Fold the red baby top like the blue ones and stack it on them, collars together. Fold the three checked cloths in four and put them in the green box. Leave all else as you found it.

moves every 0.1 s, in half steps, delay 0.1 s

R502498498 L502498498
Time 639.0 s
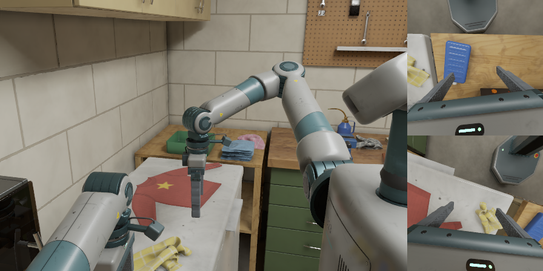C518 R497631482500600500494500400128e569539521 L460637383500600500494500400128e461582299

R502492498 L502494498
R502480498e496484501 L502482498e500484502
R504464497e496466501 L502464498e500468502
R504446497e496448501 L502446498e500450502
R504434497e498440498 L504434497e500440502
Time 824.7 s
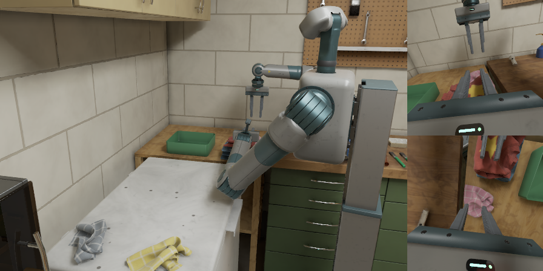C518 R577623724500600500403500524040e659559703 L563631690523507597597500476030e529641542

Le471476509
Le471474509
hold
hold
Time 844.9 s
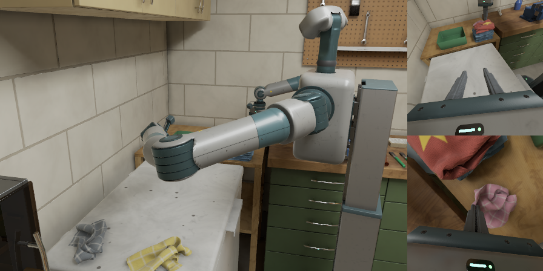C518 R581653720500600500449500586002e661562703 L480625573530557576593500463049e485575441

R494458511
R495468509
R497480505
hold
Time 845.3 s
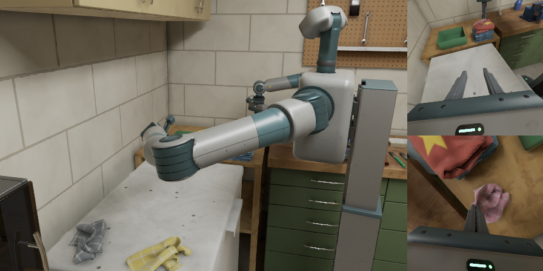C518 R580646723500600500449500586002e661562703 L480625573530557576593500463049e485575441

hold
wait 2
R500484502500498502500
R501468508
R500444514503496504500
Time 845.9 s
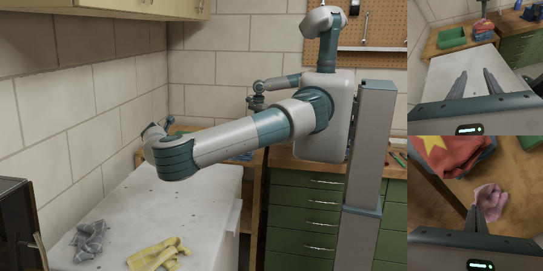C518 R579645723500600500449500586002e661562703 L480625573530557576593500463049e485575441

R499428518505496505500
R495410521507494507500
R493402519507494507500
R491396518507492505500
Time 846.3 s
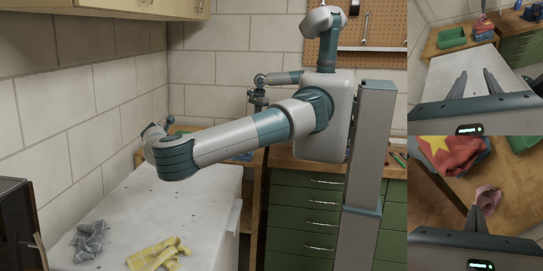C518 R579635726497600502447497584002e663560702 L480625573530557576593500463049e485575441

R490396516507492505500
R488396514507492505500
R485398510507494507500
R483398509507494507500
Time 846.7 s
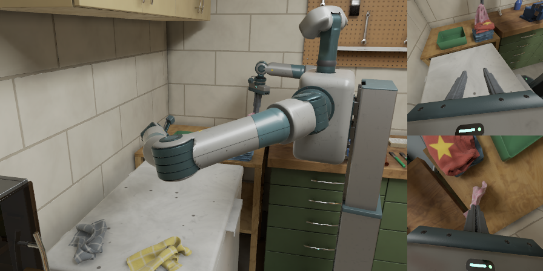C518 R577617730494600506443491582002e663559702 L480625573530557576593500463049e485575441

R483398505507494507500
R480398503507492507500
R480398501507492507500
R478396499508492511500
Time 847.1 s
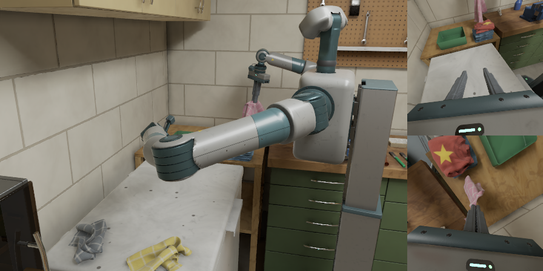C518 R574600731489599510440486579002e661557703 L480625573530557576593500463049e485575441

R477392494509490517500
R474386488509490521500
R469382483510490523500e486480500
R464384479510488523500e480474503
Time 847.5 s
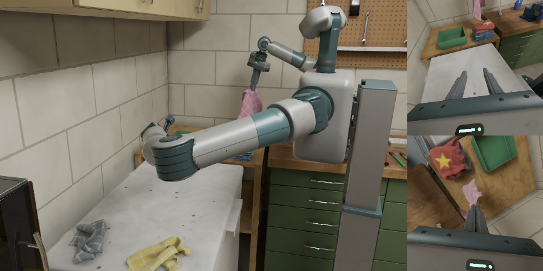C518 R570583731480597513438477575002e658555704 L480625573530557576593500463049e485575441

R462390476510488523500
R459404472510488523500
R457420468508490523500
R456442464505488521500
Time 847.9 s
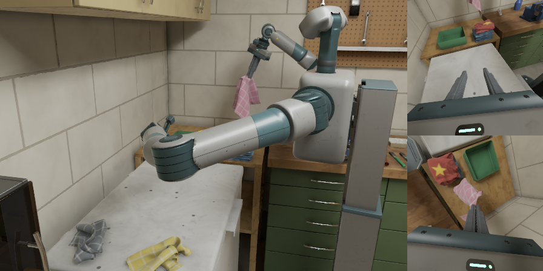C518 R563564728466593517437464569002e655551704 L480625573530557576593500463049e485575441

R455460460501488516500
R452474453496488511500
R446480442491488507500
R442482430489488508500
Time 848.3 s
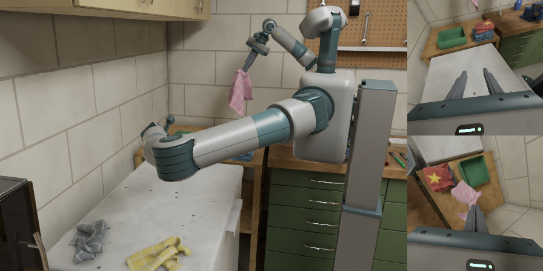C518 R556556722456589516436457564002e652549705 L480625573530557576593500463049e485575441

R441484420489488506500
R440486412489488506500
R437486407489488506500
R436488401489486506500
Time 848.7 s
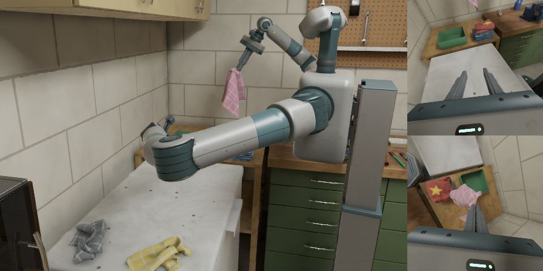C518 R545554710452588507434459562002e645546706 L480625573530557576593500463049e485575441

R435490399489486506500e448476502
R437492398489486506500
R437492398489488506500
R440494400488488504500
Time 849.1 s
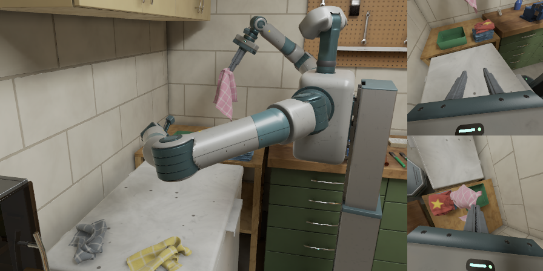C518 R534553693450586498430461560002e636543707 L480625573530557576593500463049e485575441

R442496404488488504500
R443498408488486500500
R443500410488486498500
R443504408487486496500
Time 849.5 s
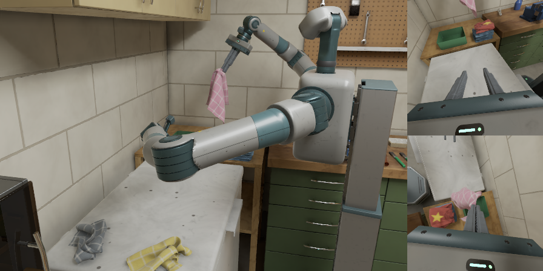C518 R524552677449585489427463557002e626540707 L480625573530557576593500463049e485575441

R443508408489488496500e422482490
R445510405489488496500e423482488
R445512405489488496500 L502498498
R447514407489486496500
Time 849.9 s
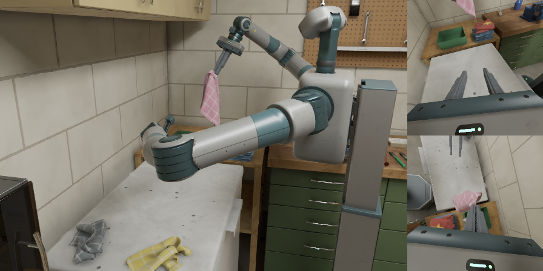C518 R513553662453586480422469554002e613537705 L480625573530557576593500463049e485575441

R447518409489486496500
R450520411489488496500
R452522412489488496500
R456524414489488494500
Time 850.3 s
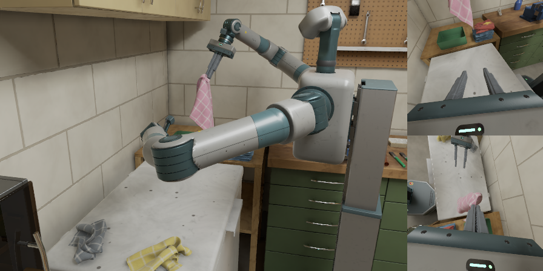C518 R504557647457586471417475549002e600536702 L480625572530557576593500463049e485575441

R459526417489488494500e430506477
R463534421491490491500e433506476
R466542426493492491500
R473552431494494489500
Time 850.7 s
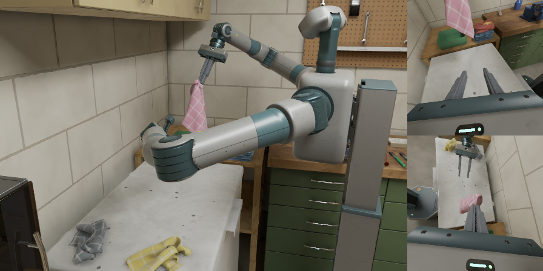C518 R496561633463585463413482545002e588537699 L480625572530557576593500463049e485575441

R477558441494496489500
R483554454496496490500
R489542467497498492500
R497524480
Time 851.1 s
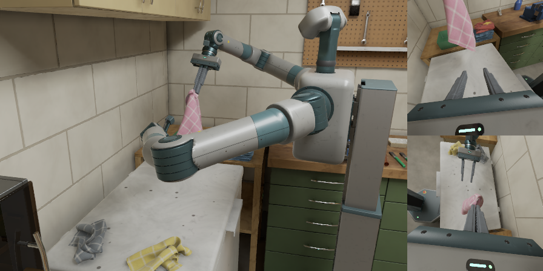C518 R491571622470586459410489543002e579540695 L480625572530557576593500463049e485575441

R500510490
hold
hold
hold
